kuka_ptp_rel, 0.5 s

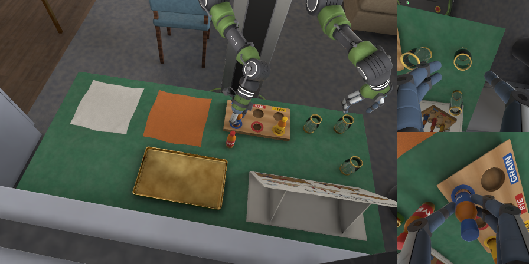R joints -35 0 83 -36 -67 -109, 439 -33 69, -3 1 -100, -90 43 4, 23, tips 0 -18 145, 12 21 146, -12 22 146. L joints 22 -10 106 -38 -84 -108, 370 412 152, 0 -1 -100, -9 100 -1, 74, tips 0 46 146, 12 -44 147, -12 -44 147. Torso joints 828. Base. Camera 1058 -110 979, -50 -7 -86, -17 99 2

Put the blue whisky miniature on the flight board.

R: PTP_REL {A1 -0.04, A2 0.27, A3 -1.49, A4 -0.32, A5 0.96, A6 0.81}
R: GRIP(8.1)
L: GRIP(74.0)
